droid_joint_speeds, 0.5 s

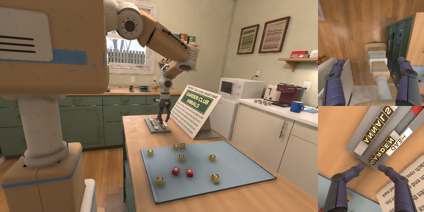R joints 28 69 -47 85 -73 -19 150, 281 -525 73, -2 -3 -100, 58 -81 1, 33, tips 0 -25 146, 0 25 146. L joints 123 2 -105 79 -84 34 -105, 400 89 401, 0 0 -100, 0 -100 0, 126, tips 0 75 146, 0 -74 147. Torso joints 694. Base. Camera -535 -234 416, 92 -28 -27, -28 -96 6

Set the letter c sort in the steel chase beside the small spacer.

[-0.57, 0.57, -0.23, 0.84, 0.70, -0.12, -1.07, 0.74, 0.000, 0.000, 0.000, 0.000, 0.000, 0.000, 0.00, 0.00, 0.00, 0.00, 0.00, 0.00, 0.00, 0.00, 0.000, 0.000, 0.000, 0.000, 0.000, 0.000, 0.000, 0.000, 0.000, 0.000]
